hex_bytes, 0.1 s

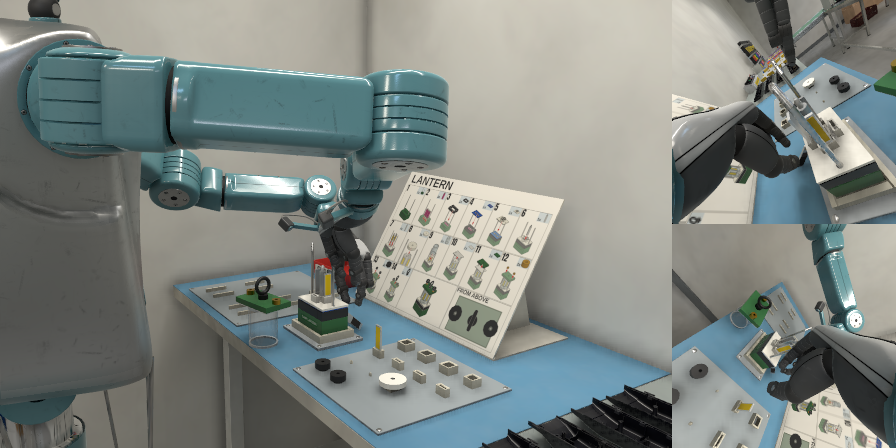R 21 309 1044, 22 97 13, -51 0 86, 14, tips 15 27 124, 15 68 126, 6 43 74. L 33 395 1174, 5 98 -19, -66 18 73, 8, tips 15 -30 124, 15 -63 125, 7 -44 74. Base. Camera 455, 0 21 98, 100 -1 0

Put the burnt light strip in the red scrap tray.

800800800800800800DA7800800800800800800800800800801801821800800800E9B800800800800800800800800800800800800
